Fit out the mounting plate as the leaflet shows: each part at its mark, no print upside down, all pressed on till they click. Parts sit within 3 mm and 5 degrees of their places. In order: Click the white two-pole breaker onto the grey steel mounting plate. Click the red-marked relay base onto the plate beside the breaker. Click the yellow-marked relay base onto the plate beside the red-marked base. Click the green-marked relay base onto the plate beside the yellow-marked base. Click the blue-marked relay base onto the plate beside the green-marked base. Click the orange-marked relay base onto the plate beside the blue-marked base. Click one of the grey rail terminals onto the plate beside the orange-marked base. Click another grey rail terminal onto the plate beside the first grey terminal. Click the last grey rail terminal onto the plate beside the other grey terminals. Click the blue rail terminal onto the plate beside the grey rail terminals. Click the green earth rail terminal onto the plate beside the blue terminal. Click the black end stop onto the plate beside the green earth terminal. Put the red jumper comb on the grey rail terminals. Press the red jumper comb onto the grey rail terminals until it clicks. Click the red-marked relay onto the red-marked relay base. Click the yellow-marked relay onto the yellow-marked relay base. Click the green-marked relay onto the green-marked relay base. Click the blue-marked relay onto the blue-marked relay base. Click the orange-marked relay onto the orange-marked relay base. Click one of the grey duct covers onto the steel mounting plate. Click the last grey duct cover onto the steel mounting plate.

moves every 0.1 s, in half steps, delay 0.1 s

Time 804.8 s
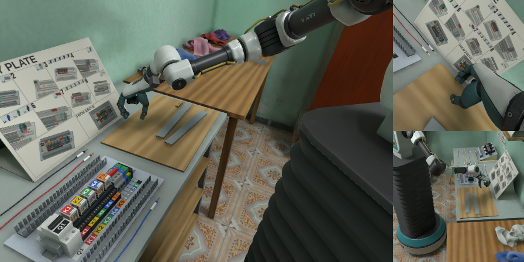C535 R460618433500600499400500507037t515522624i524573625m506573625r490540565l479539559e561542434

R502516516500498500500
hold
hold
hold
B500500499
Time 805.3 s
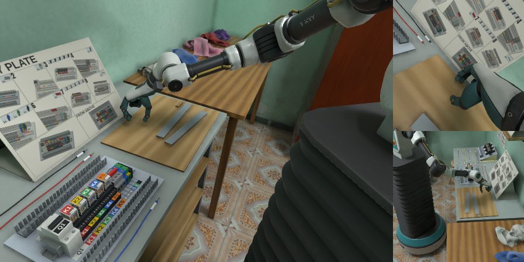C535 R461623439500600500400500505041t515519624i523574625m506575625r490540566l478539560e560545432

R500498498 B502503490
B506509475
B511514458
B514518446
B516521438
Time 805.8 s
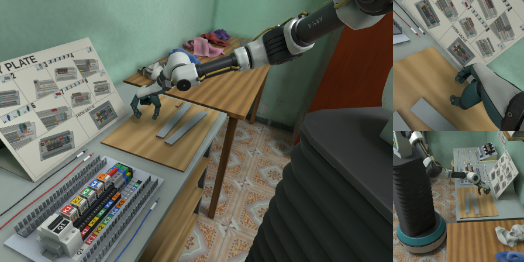C535 R471624446500600500401500515041t515519624i523574625m506575625r490540566l478539560e567545430

B516521437
B514518443
B511515454
B507510470
B503504486
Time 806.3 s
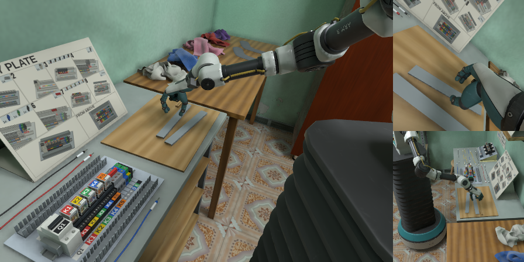C535 R494623457500600500406500534041t515519624i523574625m506575625r490540566l478539560e585545421

hold
hold
hold
hold
R495510489
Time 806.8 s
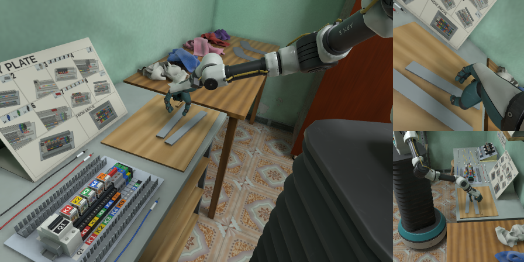C535 R495624458500600499407500536041t515519624i523574625m506575625r490540566l478539560e587545420

R491526487500498498500t500505500i500498500m500498500r500500499l500500499
R493532489t500500501i500501500m500501500r500499500l501500500
R496524496t500506500i500498500m500498500r500500499l501500499
R500516498t500498500i501500500m500500501r500500501l500500501
R498508498
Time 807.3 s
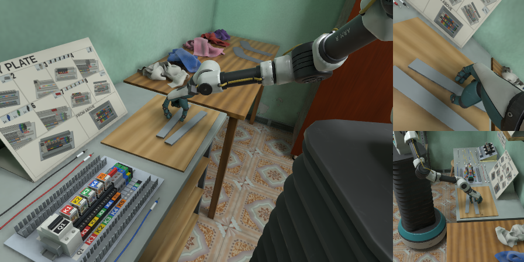C535 R494630457501600499406501535037t515522624i523573625m506574625r490540566l479539559e584551416

R500504496i500501500
hold
Rr500500499
Rm501501500
hold
Rt500511500i500489500m500489500
hold
